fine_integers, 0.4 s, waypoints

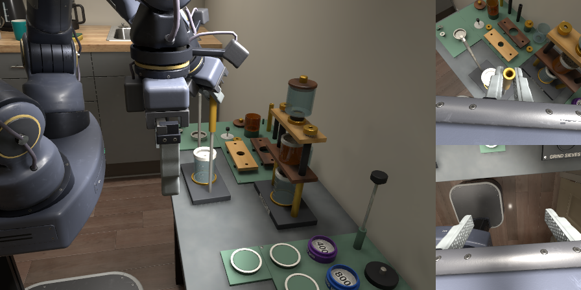R 303 -322 272, 0 0 -100, 0 -100 0, 110. L 427 -58 264, 51 49 -70, 70 -72 0, 15. Base. Camera 276 -711 503, 22 86 -47, 97 -22 4
30279,-32181,27163,-31415,-5,33,11000,42654,-5836,26376,-24653,-9986,-10277,1508,0,0,0

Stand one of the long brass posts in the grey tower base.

30277,-32177,27168,-31425,-2,18,11000,42657,-5899,14651,-24646,-9974,-10267,5,14,-11,4
